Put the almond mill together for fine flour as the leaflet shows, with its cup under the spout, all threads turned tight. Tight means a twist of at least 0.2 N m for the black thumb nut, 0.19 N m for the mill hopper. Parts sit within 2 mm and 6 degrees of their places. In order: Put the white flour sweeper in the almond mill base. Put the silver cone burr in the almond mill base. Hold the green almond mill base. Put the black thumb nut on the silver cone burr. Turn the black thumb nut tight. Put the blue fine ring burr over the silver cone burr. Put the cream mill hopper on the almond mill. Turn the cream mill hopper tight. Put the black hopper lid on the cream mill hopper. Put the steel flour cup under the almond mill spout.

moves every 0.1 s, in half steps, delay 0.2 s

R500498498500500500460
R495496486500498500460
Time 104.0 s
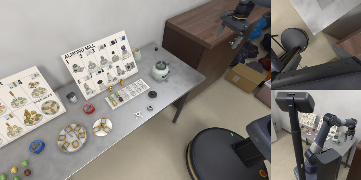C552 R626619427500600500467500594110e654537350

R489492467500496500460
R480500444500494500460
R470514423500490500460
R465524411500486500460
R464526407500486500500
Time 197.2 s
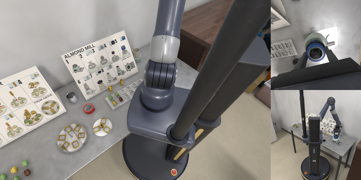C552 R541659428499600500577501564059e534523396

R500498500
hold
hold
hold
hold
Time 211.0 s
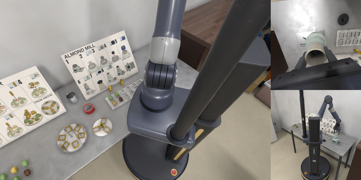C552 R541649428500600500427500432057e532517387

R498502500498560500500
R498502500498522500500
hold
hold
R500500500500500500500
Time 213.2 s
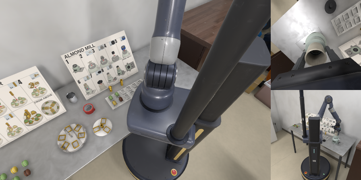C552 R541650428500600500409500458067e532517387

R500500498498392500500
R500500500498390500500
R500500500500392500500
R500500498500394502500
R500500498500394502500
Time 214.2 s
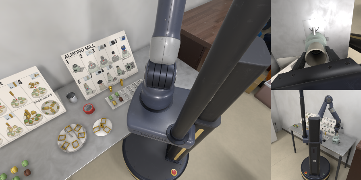C552 R541650428500600500579500438067e532518387

R500500498500392500500
R500500500500392500500
R500500500500394500500
R500498500500392500500
R498498498500392500500
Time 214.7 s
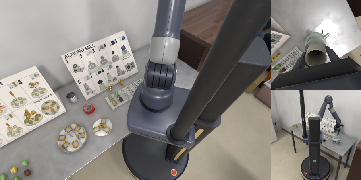C552 R541650428500600500594500534067e532518387

R498500500500394500500
R500500500500394500500
R500500500500394500500
R500500498500392500500
R500500498500392500500
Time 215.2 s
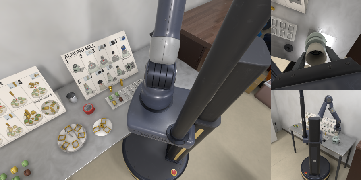C552 R541650428500600500521500598067e532518387

R500500500500392500500
R500498500500392500500
R498498500500392500500
R498500498500420500500
R500500498500464500500
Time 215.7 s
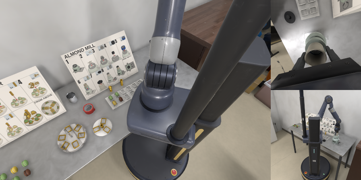C552 R541650428500600500428500569067e532518387

R500500500
R500500500500500500500
R500500500500500500484
hold
hold
hold
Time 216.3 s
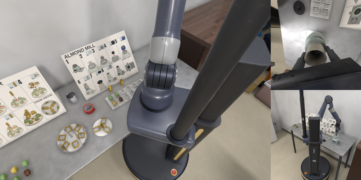C552 R541650428500600500412500548067e532518387

hold
R498500500500528500492
R498500500500574500500
R498500500500602500500
R498500500500608500500
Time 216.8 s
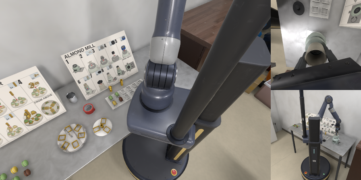C552 R541650428500600500416500555057e532518387

R498500500500610500500
R498500500500610500500
R498500500500612500500
R498500500500610498500
R498500500500610498500
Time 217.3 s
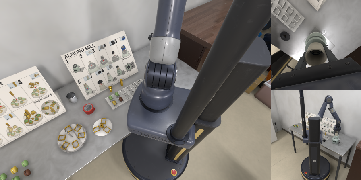C552 R541650428500600500500500600057e532518388

R498500500500612498500
R498500500500610498500
R498500500500610498500
R498500500500608498500
R498500500500610498500
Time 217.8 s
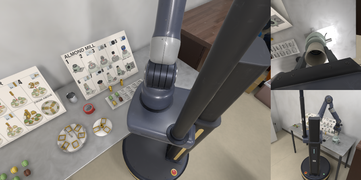C552 R541650428500600500586500551057e532518388

R498500500500610500500
R498500500498610500500
R498500500498608500500
R498500500498610500500
R498500500498610500500
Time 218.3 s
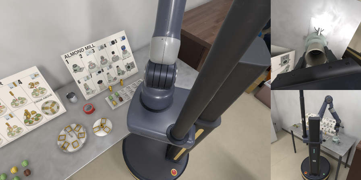C552 R541650428500600500588500453057e532518388

R498500500498608500500
R498500500498608500500
R498500500498608500500
R498500500498598500500
R498500500498582500500
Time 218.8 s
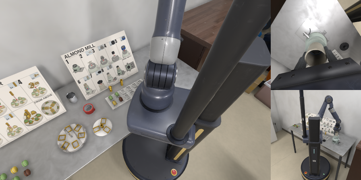C552 R541651428500600500505500400057e532518388

R498500500498564500500
R498500500498552500500
R498500500498540500500
R498500500498530500500
R498500500498520500500
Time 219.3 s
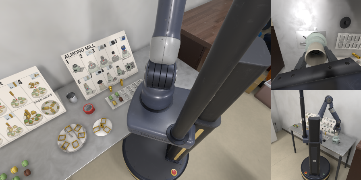C552 R541651428500600500439500421057e532518388

hold
hold
R498498500498502500511
R498496500
hold
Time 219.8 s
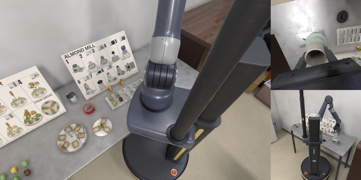C552 R541651428500600500428500430057e532518388

R500494498
R500478498
R500460498
R500444498500498500500
R496440498500490500500
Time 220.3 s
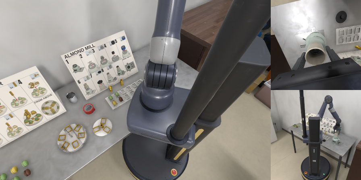C552 R541648428500600499428500431068e532517386

R482454500500466500500
R466472498500442500500
R455492497500430500500
R453508497500428500500
R455518497500430502500
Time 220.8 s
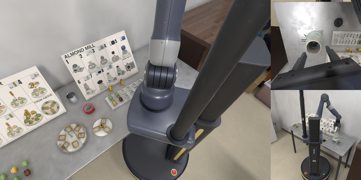C552 R537636428500600500446500416068e528512375

R453522497500430502500
R453524497500430500500
R455524497500430500500
R457526496500430502500
R459528496498430502500
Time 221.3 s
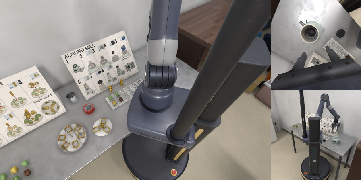C552 R525640427500600500510500401068e524513377

R463532496500430500500
R470534499500434500500
R484522498500460500500
hold
R500500498500498502500
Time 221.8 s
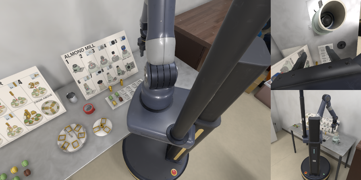C552 R514649426500600500569499428068e519516385

hold
hold
B500501500
B496507500
B489518500
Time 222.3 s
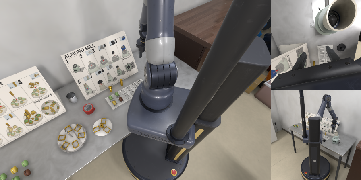C552 R514650426500600500574500432068e519517386

B481530500
B476540500
R502498498 B472547500
B470549500
B470549500
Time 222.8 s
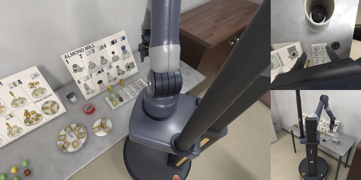C552 R517650413500600500573500432068e522517372

B474544500
B479535500
B486523500
B494510500
hold
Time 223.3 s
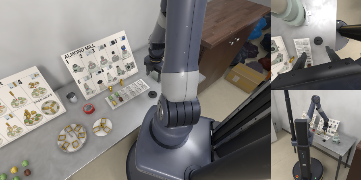C552 R524649385500600500573500432068e529517345

hold
R500522498500500500464 B500500500
R502548496
R504566496
R504576496
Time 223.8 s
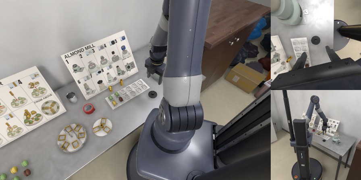C552 R525651382500600500573500432068e530517344

R502576496
R502570496
R502554498
R500540498
R500520500
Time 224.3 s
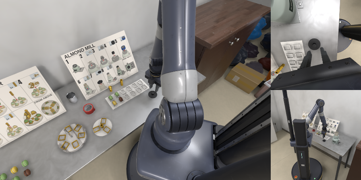C552 R526671381500600500573500432032e528530362

hold
R500500498
R500500498
hold
hold
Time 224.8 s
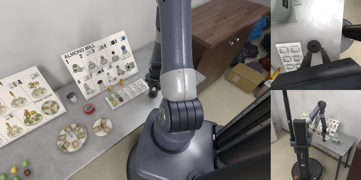C552 R526676381500600500573500432032e527534367

R499514508
R495530515
R497532510
R498526502
R500514498
R500504500
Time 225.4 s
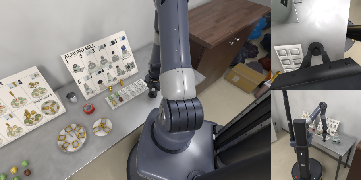C552 R525681383500600500573500432032e527539372

hold
hold
R500498498500500498478
hold
hold
hold
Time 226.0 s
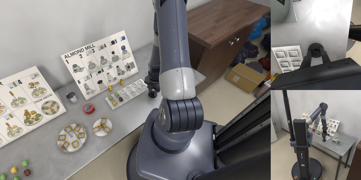C552 R525683383500600500573500432029e526540373

hold
R500500500
R500500500500500500493
R500500500500500500504
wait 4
R500470500500494500500
R502436502500486500500
R503412506500478502500
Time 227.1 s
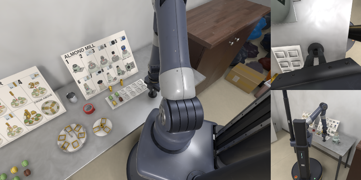C552 R525683383501600500574499432017e526540373

R505402512498472500500
R508396523498468500500
R511400533500468500500
R515406545500468500500
R520412554500466500500
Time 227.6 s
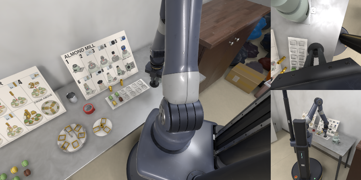C552 R527658388500600500588500452017e529524354

R523420564500466500500
R526428572500468500500
R526438578500468498500
R529446585500468498500
R529458589500468500500
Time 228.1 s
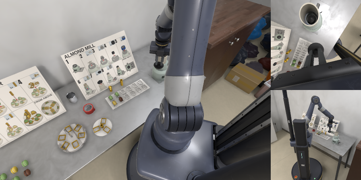C552 R532636404500600500598500481017e534517344

R531470589500468500500
R529488583500472500500
R523506570500476500500
R515526545502482500500
R506536519502488500500
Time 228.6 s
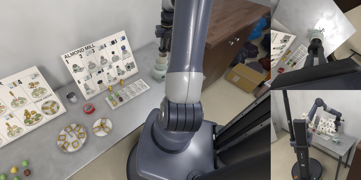C552 R541628428500600499599500510016e537524355

R502524504
hold
hold
hold
hold
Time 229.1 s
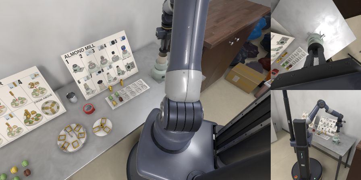C552 R542633432500600499598500518016e538529362

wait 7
R494506483500498500500
R491512471
R492508477
hold
hold
hold
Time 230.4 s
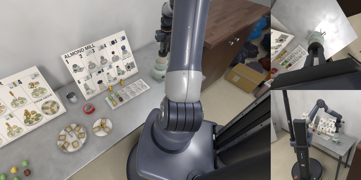C552 R541635428500600500598500519016e537527360

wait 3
R500502498
R500504498
R500508498
R500510498502500500500
R500510498
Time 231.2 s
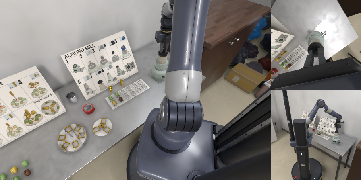C552 R541636428500600499598500519016e537527360

R500510498
R500510500
R500510500
R500510498
R500498498
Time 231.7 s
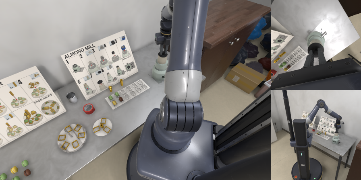C552 R541639428500600500598500519017e537528361

hold
hold
hold
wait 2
R500498498500500500540
R500496498500500500540
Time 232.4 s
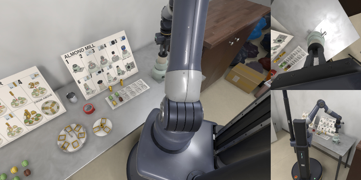C552 R541639428500600500598500519016e537528361

R500496498500500500540
R498494498500500500540
R495482492500500500534
R488468481
R467466457502498500500
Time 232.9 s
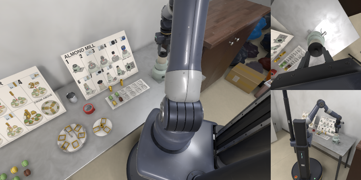C552 R541638428500600500598500519048e537528361

R447474433504498502500
R434484422506498501500
R428492423504498502500
R422500426504496502500
R418504428
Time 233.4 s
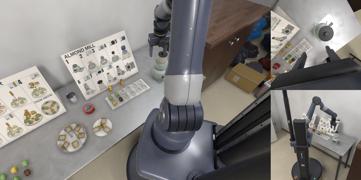C552 R528631413500600504598500520068e533519348

R412508429504498502500
R411510437504498502500
R409510441504496502500
R408512445504496502500
R404514448504498504500
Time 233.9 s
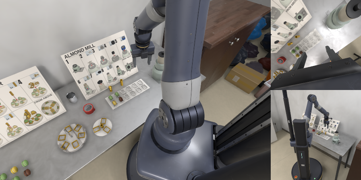C552 R505633395499600508597499523068e525514335

R402516452504498504500
R401518458504498502500
R398520462502498502500
R394520467504496504500
R397520473
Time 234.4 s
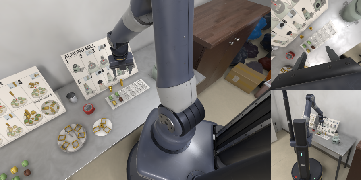C552 R479637381498599512597499525068e515514331

R395522475504498502500
R393524479504498502500
R392524483504496504500
R394526489504496504500
R395528495504498504500
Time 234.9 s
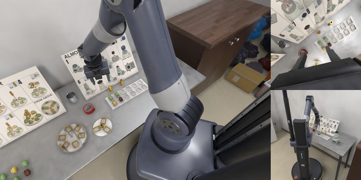C552 R450643374496599516596499527068e498520332

R393530497504498504500
R396530501504498504500
R398534507504498502500
R399538513504496502500
R403542514506496503500
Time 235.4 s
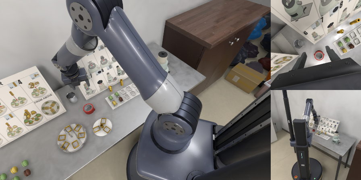C552 R421652373494598520596500529068e479533333

R415550517
R429558517504498504500
R457556513
R483546506
R498526504
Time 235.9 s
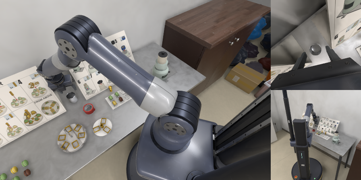C552 R397666377493597524595499531068e463553336

R502508502
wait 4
R502498502
hold
R502498502
hold
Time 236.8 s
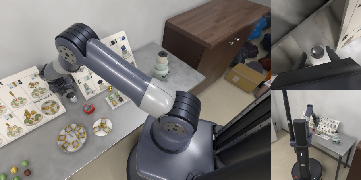C552 R396671378492597524595500532068e460559337

hold
R502498500
R504512500
R506536497
R506550497
R504546500
R502530500
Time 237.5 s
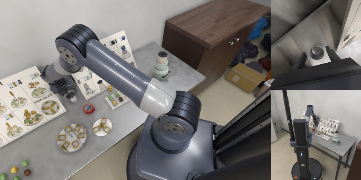C552 R397674378492597524595500531068e459561338

hold
hold
hold
R502500500502500500478
hold
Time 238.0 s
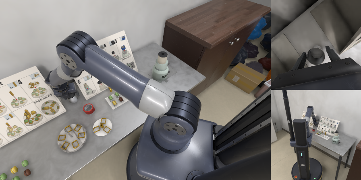C552 R397681378492597524595500532068e457565338

hold
hold
hold
hold
R500498500500500500494
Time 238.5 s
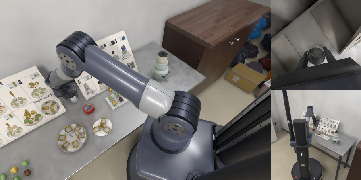C552 R397682378492597525595500532052e457566338

hold
R502498500
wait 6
R502468498500496500500
R506436497500492500500
R511408493500488500500
R515398490498484500500
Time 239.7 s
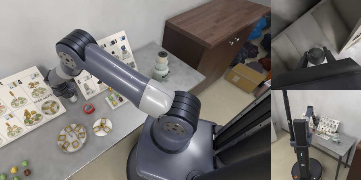C552 R397677377492597525594500534052e458564338

R523390486498482500500
R532394481500482500500
R542398476500480500500
R547406473500480498500
R555410472500482498500
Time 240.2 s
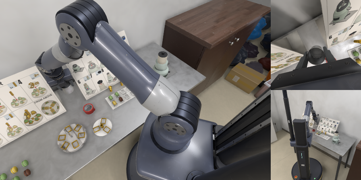C552 R403650374487597523588500548051e470543333

R561412470500482500500
R569416469500482500500
R573422468498482498500
R579426468498480498500
R583430469500480500500
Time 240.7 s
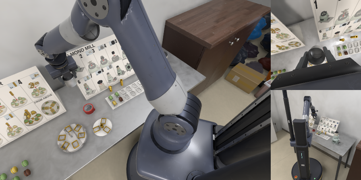C552 R419626365483596521578500563051e490523325

R586436473500482500500
R588440475500482498500
R592442478500482498500
R597446482500482498500
R599448486498480498500
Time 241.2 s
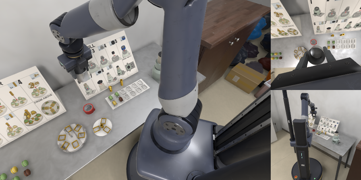C552 R442608357480597517565500576051e516511314

R599454490498480500500
R602458495500482500500
R604460499500482498500
R603466505500482498500
R606470513500482498500
